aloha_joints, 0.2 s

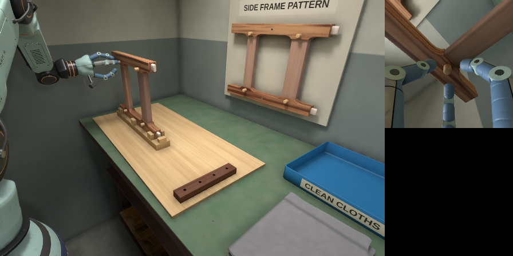R joints -62 41 89 -109 83 27, 482 455 299, 99 -16 0, 16 94 -32, 43, tips 0 -30 146, 25 14 146, -26 15 146. Torso joints 222. Base. Camera 24 -461 467, 64 62 -45, 69 -72 -1
[-1.083, 0.719, 1.562, -1.911, 1.447, 0.466, 0.30, 0.000, -0.030, 0.146, 0.025, 0.014, 0.146, -0.026, 0.015, 0.146, 0.222, 0.000, 0.000, 0.000]

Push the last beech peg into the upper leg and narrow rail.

[-1.128, 0.706, 1.595, -1.881, 1.487, 0.474, 0.32, 0.000, -0.031, 0.146, 0.026, 0.014, 0.146, -0.027, 0.015, 0.146, 0.222, 0.000, 0.000, 0.000]
